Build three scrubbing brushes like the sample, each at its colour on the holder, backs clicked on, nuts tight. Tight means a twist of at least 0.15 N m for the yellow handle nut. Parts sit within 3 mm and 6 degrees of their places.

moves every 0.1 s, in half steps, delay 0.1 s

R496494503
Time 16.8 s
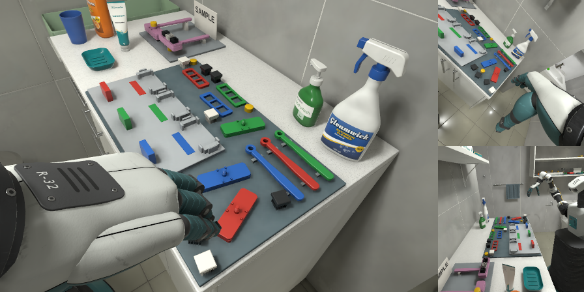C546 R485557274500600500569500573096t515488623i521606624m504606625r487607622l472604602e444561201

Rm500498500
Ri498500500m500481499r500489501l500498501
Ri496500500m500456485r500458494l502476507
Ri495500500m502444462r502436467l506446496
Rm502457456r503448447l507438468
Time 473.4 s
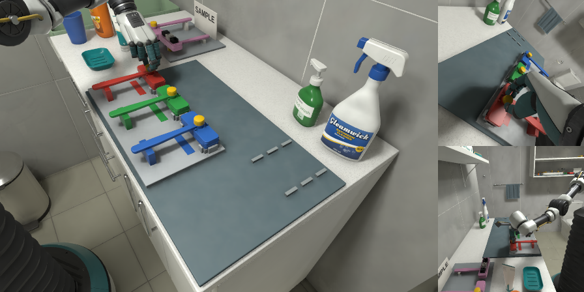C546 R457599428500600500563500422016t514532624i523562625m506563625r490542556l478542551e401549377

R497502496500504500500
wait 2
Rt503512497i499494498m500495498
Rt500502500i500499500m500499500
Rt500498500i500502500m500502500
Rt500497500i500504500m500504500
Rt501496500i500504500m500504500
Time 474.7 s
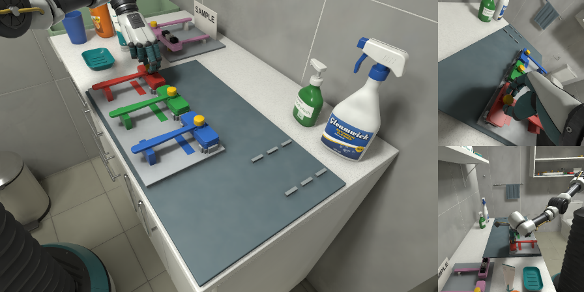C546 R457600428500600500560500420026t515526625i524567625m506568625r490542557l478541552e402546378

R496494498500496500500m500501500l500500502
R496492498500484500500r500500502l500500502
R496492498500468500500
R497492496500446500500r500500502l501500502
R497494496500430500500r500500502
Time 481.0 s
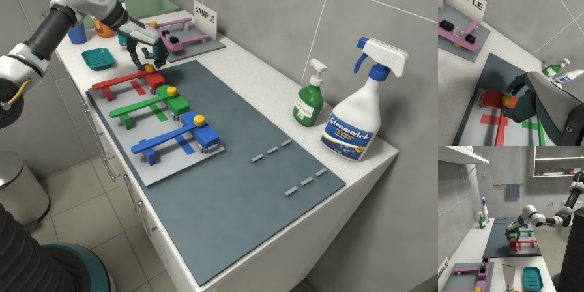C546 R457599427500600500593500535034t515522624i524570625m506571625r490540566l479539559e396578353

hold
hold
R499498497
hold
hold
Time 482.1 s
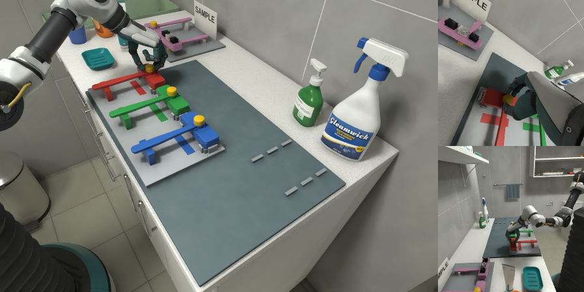C546 R457600427500600500593500537023t515528624i524566625m506566625r490540566l479539559e396579353

Rt503528489i498485495m500485494r500500497l500500497
Rt504534485i497483494m499484493
Rt504532486r500500497
R498498499500500500500i497483494m499484493r500500497l501501498
R498500499l501501498
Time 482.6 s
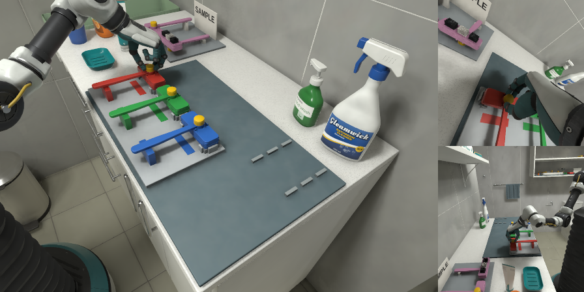C546 R457600427500600500593500537016t515532623i523563625m505563625r490540563l479539556e396579353

R498502499r500500497l501501498
R498504499500504500500r500500497l500500498
R498504499500518500500
R498504499500536500500t505532485i498484494r500501497l500500498
R498504499499548502500
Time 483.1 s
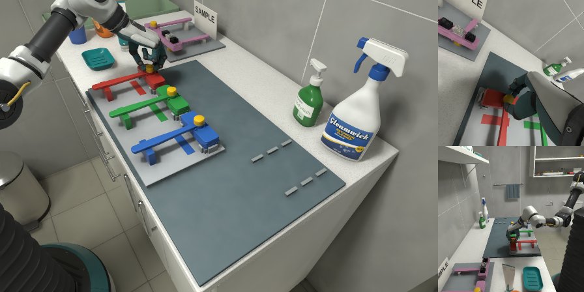C546 R457601427500600500595500530015t514532624i523562625m505563624r490540559l479540553e396578353

R498504499499554502500
R496504498498556499500r499501499l500501499
R497504496498554499500
R495502496499554502500t510531486i498487495r500501499
R495502496499550502500
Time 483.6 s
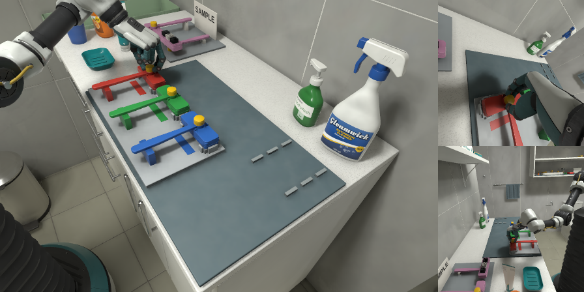C546 R457601428501600500599499484014t509532623i524560624m506563625r490541557l478541552e395572361

R495502496500534500500t512530487i497488496r500502499l500501499
Rt514529488i497489496
Rt515528489m499484493
Rt515527489
Rt515526489i497489496m500486493
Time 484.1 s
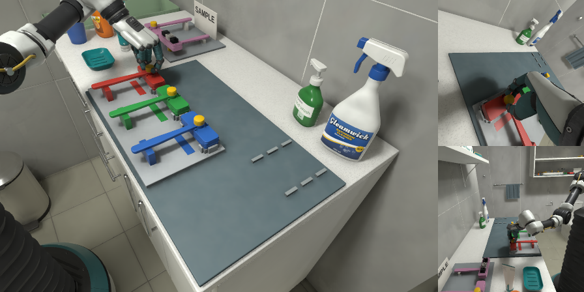C546 R457601428501600501594499466014t509533623i524561625m505563625r490543556l478542551e396567366

Rm500487494
Rt515526490
Rt514527488i498487495m499486493
Rt514529488i498486495m500485493
R496502498499512502500m500485493
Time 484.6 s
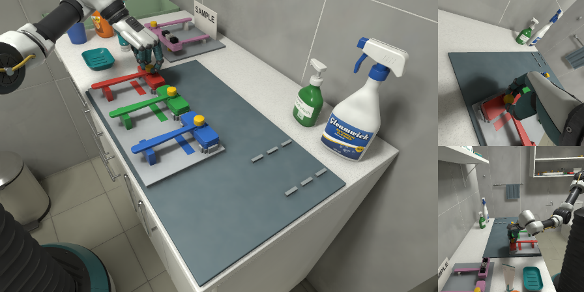C546 R457601427501600500594499466015t511532623i524562625m505563625r490543556l478542551e396567366

R498502499499528502500t515530487i497485494
R497502501499542502500
R497502501500550500500t515529487
R496502498500542500500
R496502498500524500500
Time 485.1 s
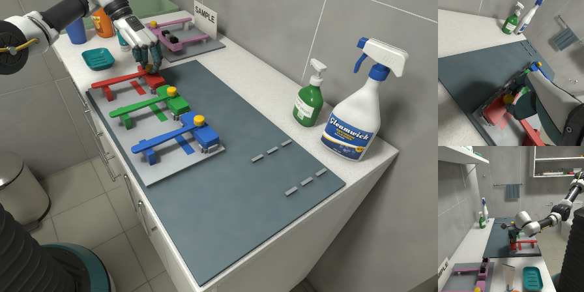C546 R457601427500600500580500440014t510533623i525561624m507563625r490543556l478542551e398560371

Rt517529487i496486495m498484492
hold
Rt519529487
Ri496483494m501487494
hold
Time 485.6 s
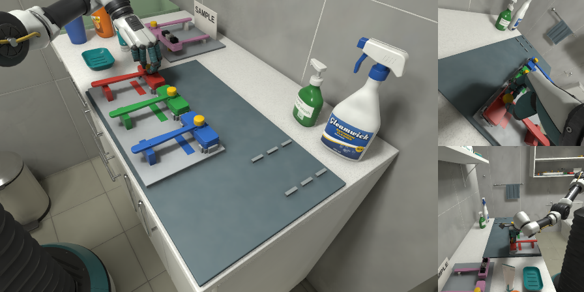C546 R457601427501600500577500436013t512533623i524563625m504561624r490543556l478542551e399557373

hold
hold
R497504501500512500500t516527488i496481492
R496504503500524500500
R496504503499532502500t516526489m499488495
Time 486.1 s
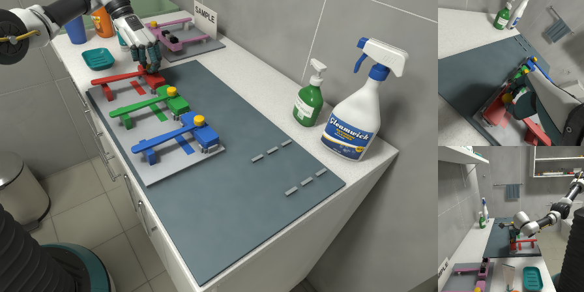C546 R457601427501600500574499432014t513533623i524564626m506561624r490543556l478542551e399556373

R496504503501532503500t516527488m499487494
R497504501502522501500t517529487m499486493
hold
Ri497479492
Rt516529486i497478491m500490495
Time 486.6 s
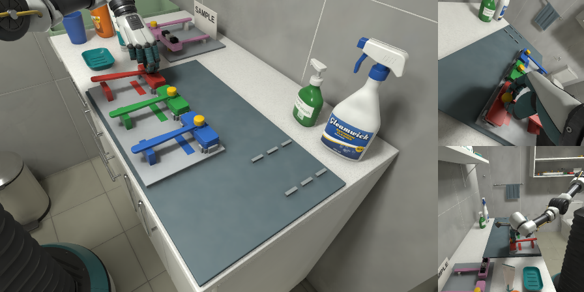C546 R457601427500600500561500421013t515534623i522565625m506559623r490543556l478542551e402547378

Rt514529486
Ri497478491
Ri498478491
Rt513530485
hold
Rt507516495i499489497m500495498
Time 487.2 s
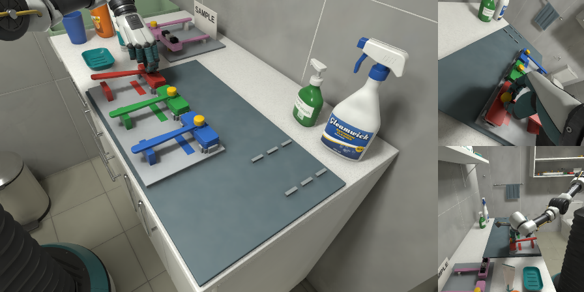C546 R457601427500600500561500421012t516534623i522564625m506559623r490543556l478542551e402547378

Rt500499500i499500500m500499500
Rt500498500i499502500m500502500
Rt501496500i499504500m500504500
Rt502492501i500507500m500509501r500499502l500499501
Rt502491501i502507500m500511502r500497503l501497503
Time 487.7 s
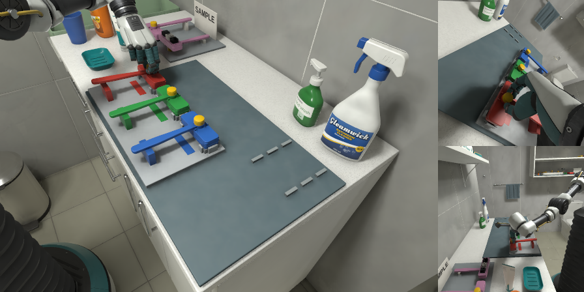C546 R457602427500600500561500421020t515530623i521568625m506561623r490543556l478542551e402547378

Rt500493501i502503500m500511502r500499505l500498504
Ri502499500m500506502r500499503l501498506
Rt499500500m500501501r500501505
Rm500498500r500499505l501500504
Rr500499505l500500502
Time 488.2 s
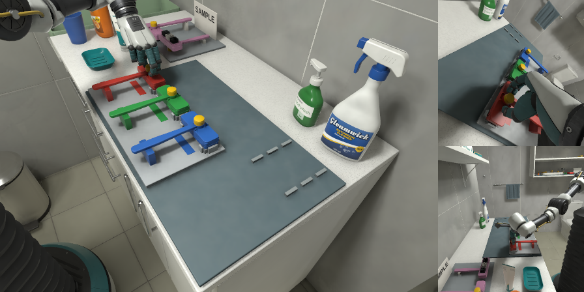C546 R457602428500600500561500420034t516523624i523571626m506572626r490541562l479539557e402547378

Rl500500502
hold
hold
R500490500500494500500
R506482501500482500500
R506480501500464500500
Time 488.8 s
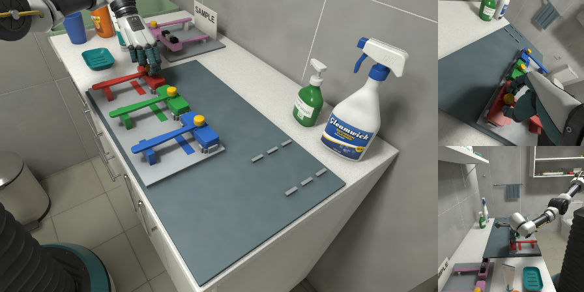C546 R457601428500600500562500421033t515523624i523571626m506571625r490540566l479539560e402547377

R503486499500446500500
R497494496500434500500
R495496496501422498500
R496496498501412498500
R496496498500410500500
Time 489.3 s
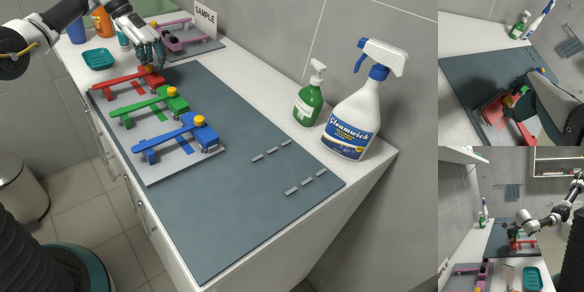C546 R458599428499600500592501460033t515523624i523571626m506571625r490540566l479539560e398564368

R498494499500420500500
R498494499501440498500
R498496499501460498500
hold
R496496498500494500500
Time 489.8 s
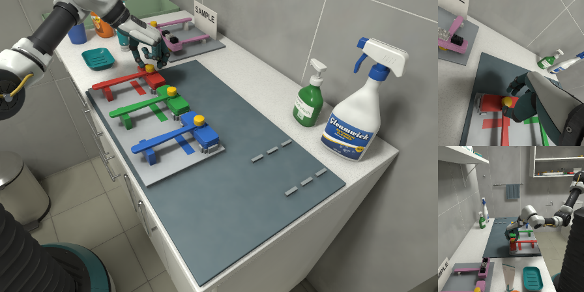C546 R458599428500600500598500521033t515523624i523571626m506571625r490540566l479539560e396576356

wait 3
R498496499
hold
hold
R498486499
R500474496
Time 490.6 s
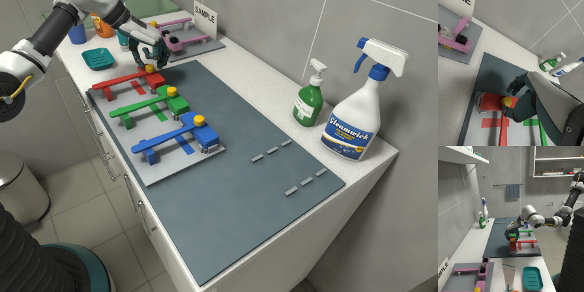C546 R458599428500600500597500523033t515523624i523571626m506571625r490540566l479539560e396576356

R509464487500502500500
R523464471
R546476451500502500500
R565490432500504500500
R578496418500506500500
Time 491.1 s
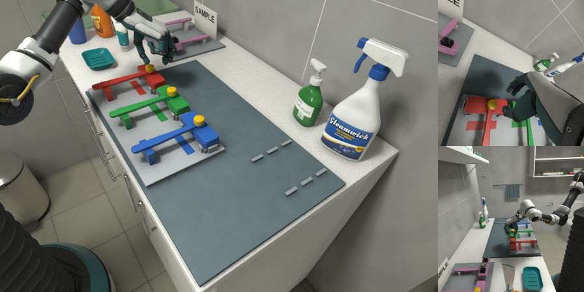C546 R465592421500600500598500522033t515523624i523571626m506571625r490540566l479539560e401576354

R583496412500506500500
R584496410500506500500
R584496410
R584496410501504498500
R583496412501506498500
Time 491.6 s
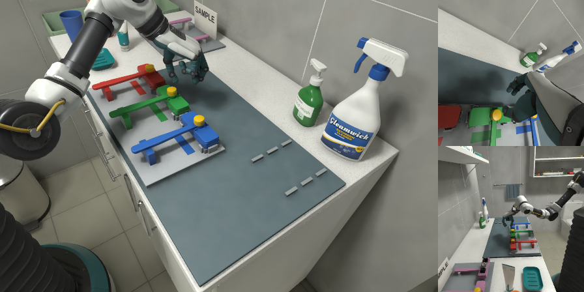C546 R487592398500600500599500517033t515523624i523571626m506571625r490540566l479539560e421578335

R578496418498506499500
R568494429498504499500
R548494448500504500500
R527496469
R512496486
